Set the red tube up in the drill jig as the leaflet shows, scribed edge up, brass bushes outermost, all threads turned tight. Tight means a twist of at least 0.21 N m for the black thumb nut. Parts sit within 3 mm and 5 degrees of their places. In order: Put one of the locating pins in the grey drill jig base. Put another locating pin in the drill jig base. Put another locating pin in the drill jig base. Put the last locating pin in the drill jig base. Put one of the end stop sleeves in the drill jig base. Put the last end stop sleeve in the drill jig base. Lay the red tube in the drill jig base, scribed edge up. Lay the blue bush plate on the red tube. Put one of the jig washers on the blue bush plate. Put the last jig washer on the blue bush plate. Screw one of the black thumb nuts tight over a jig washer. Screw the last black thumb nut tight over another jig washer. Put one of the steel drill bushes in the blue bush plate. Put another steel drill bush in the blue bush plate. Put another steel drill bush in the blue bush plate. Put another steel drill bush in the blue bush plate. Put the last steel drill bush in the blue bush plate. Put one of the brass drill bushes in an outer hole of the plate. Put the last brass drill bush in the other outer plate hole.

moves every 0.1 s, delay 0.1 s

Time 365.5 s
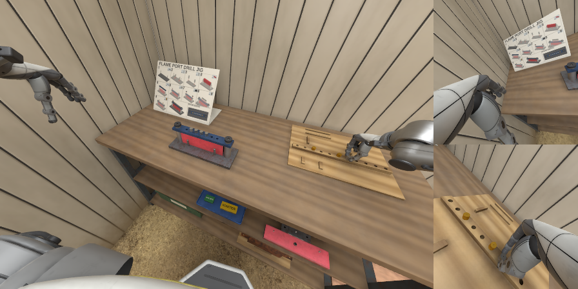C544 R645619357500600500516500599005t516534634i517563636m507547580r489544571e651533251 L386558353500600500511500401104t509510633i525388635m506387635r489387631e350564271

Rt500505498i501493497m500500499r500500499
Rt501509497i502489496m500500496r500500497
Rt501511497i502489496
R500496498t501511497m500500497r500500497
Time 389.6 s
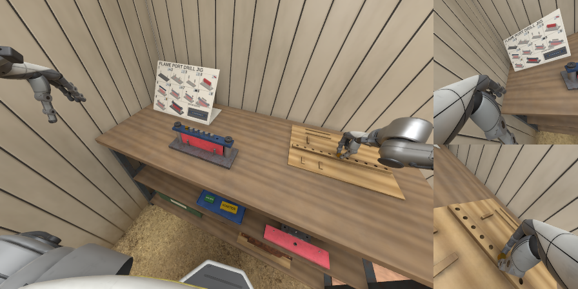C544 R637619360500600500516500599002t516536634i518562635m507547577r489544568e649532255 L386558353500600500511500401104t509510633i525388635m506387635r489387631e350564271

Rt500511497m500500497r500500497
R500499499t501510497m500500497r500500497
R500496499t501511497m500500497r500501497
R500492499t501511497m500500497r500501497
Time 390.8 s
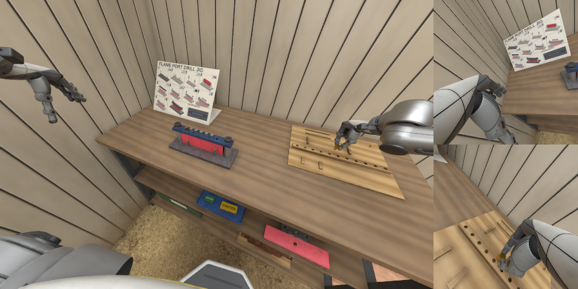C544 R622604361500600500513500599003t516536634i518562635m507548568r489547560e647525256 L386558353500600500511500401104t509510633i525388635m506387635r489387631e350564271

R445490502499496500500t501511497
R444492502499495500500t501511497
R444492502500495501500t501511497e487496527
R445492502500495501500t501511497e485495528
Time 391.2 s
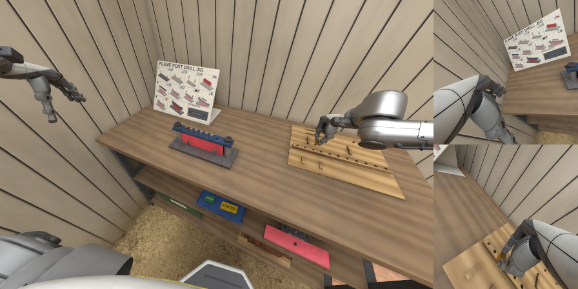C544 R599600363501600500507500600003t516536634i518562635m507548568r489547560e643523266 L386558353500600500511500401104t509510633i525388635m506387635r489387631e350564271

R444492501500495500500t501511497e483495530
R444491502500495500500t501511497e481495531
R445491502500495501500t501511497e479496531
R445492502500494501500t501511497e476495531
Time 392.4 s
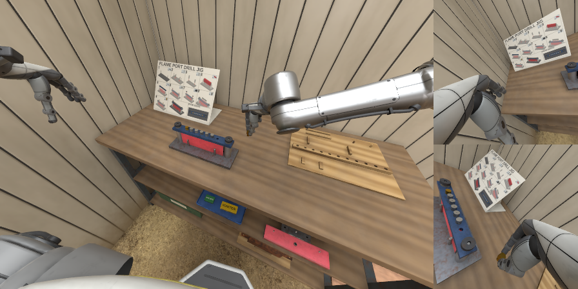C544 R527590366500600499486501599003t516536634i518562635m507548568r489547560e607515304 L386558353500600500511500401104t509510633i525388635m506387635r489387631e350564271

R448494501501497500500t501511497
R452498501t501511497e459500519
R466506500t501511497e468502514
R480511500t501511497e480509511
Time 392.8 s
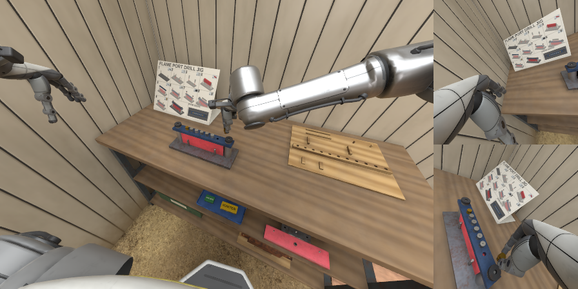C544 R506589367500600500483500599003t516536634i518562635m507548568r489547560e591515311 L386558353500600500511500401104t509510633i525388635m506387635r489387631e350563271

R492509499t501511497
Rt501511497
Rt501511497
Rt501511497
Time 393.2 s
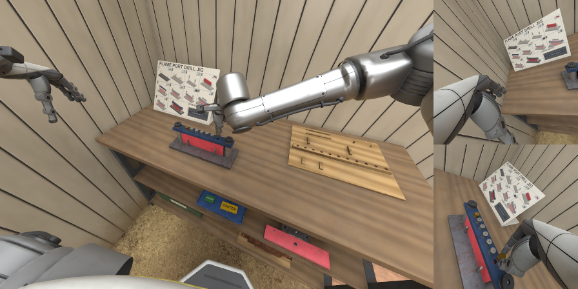C544 R502592368500600500483500599003t516536634i518562635m507548568r489547560e589517313 L386558353500600500511500401104t509510633i525388635m506387635r489387631e350563271

Rt501511497
R501501499t501511497
R501503499t501511497
R501505499499500501500t501511497
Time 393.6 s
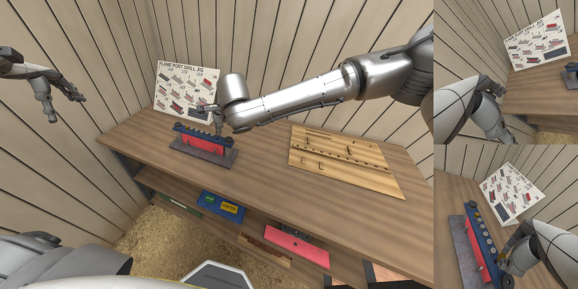C544 R502593368500600500483500599003t516536634i518562635m507548568r489547560e589518313 L386558353500600500511500401104t509510633i525388635m506387635r489387631e350564271

R501505499t501511497
R501504499t501511497
R501504499t501511497
R501504499t501511497
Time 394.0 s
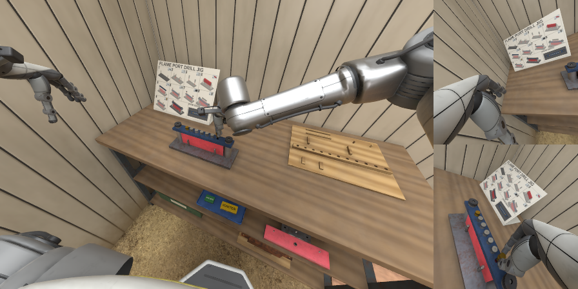C544 R502595368499600499483501599003t516536634i518562635m507548568r489547560e589520314 L386558353500600500511500401104t509510633i525388635m506387635r489387631e350564271

R501503498t501511497
R501502498t501511497
R501502499t501511497
R501502499t501511497
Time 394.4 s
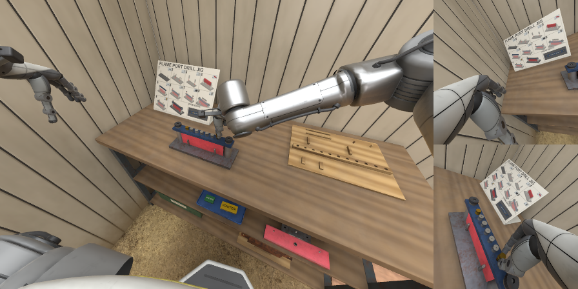C544 R502597368499600499483501599003t516536634i518562635m507548568r489547560e589521314 L386558353500600500511500401104t509510633i525388635m506387635r489387631e350564271

R501503499t501511497
R501504499t501511497
R501505499t501511497
Rt501511497
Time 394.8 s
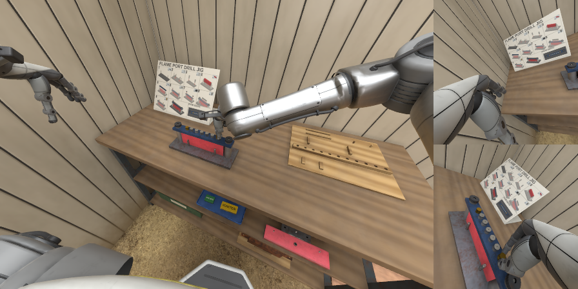C544 R502598368499600499483501599003t516536634i518562635m507548568r489547560e589522315 L386558353500600500511500401104t509510633i525388635m506387635r489387631e350564271

Rt501511497
Rt501511497
Rt501511497
Rt501508498i501492498
Rt500503499i500497499
R501499499499501500500t500499500i500501500
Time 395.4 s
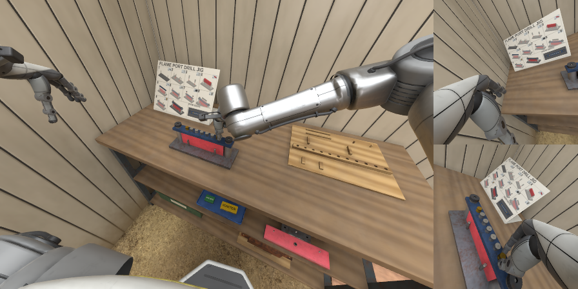C544 R502599368499600499483501599003t516536634i517563636m507548568r489547560e589522315 L386558353500600500511500401104t509510633i525388635m506387635r489387631e350564271

hold
Rt500499500i500501500
Ri500501500
Rt500497500i500503500
R500497498t499494500i499508500m500499503r500499503
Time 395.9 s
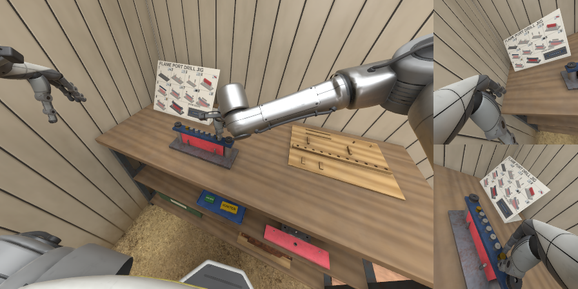C544 R502599368499600498484502599006t516534634i517564636m507548568r489547560e589522315 L386558353500600500511500401104t509510633i525388635m506387635r489387631e350564271

R500494498t499491500i499511500m500499504r500497506
R501486499t498490500i499512500m499499508r500497507
R501476498t498489500i499511500m499499507r500498507e500482494
R503464494i500508500m500500507e501474490
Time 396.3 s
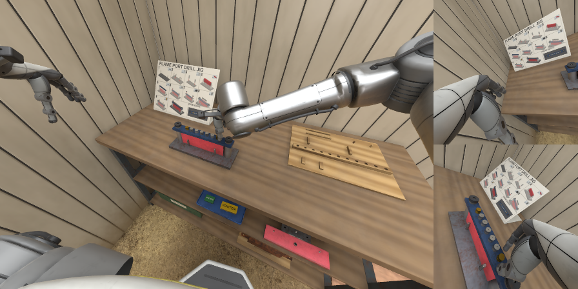C544 R502595368499600498484502599022t514524634i516577636m507547574r489544567e589518313 L386558353500600500511500401104t509510633i525388635m506387635r489387631e350564271

R504455490t499496500m500500502r500500503e504471487
R507452482m500501503e509469483
R510455475500500500500r500500501e512469480
R513462468e515473479
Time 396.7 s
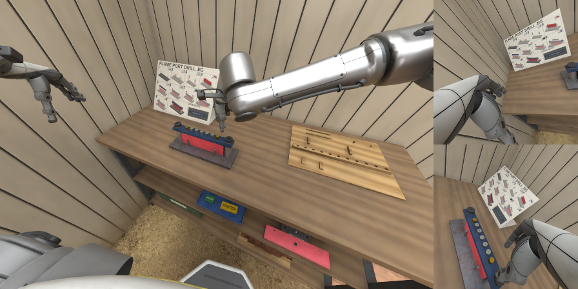C544 R504577362499600499484501599031t513518634i516583636m507547579r489543571e593505306 L386558353500600500511500401104t509510633i525388635m506387635r489387631e350563271

R515470465e517477479
R513479469
R510487476
R505494486
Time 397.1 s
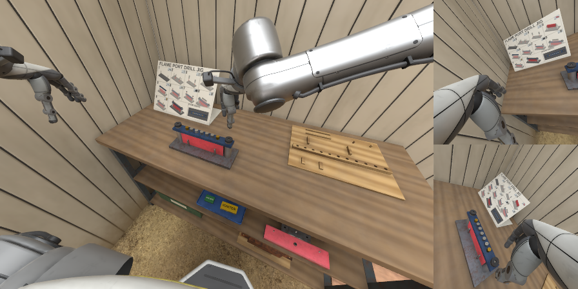C544 R509566350499600499484501599031t513518634i516583636m507547580r489543571e600498298 L386558353500600500511500401104t509510633i525388635m506387635r489387631e350564271

hold
R501500499
hold
hold
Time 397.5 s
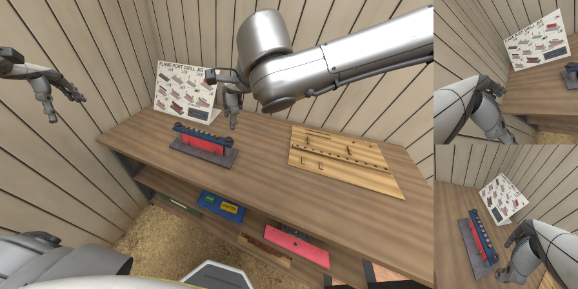C544 R510565348499600498484501599031t513518634i516583636m507547580r489543571e600497297 L386558353500600500511500401104t509510633i525388635m506387635r489387631e350564271

hold
hold
hold
hold
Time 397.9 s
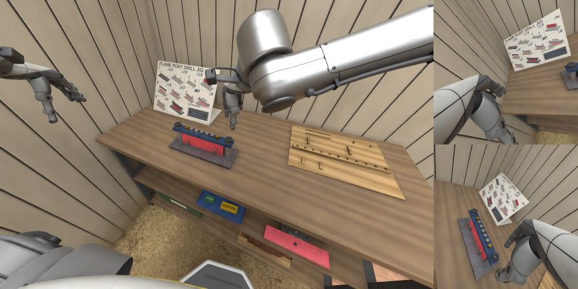C544 R510565348499600498484502599031t513518634i516583636m507547580r489543571e600497298 L386558353500600500511500401104t509510633i525388635m506387635r489387631e350564271

hold
hold
hold
hold
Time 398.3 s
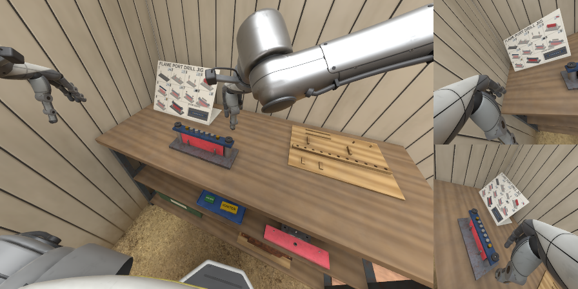C544 R510565348499600498484502599031t513518634i516583636m507547580r489543571e600497298 L386558353500600500511500401104t509510633i525388635m506387635r489387631e350564271

done
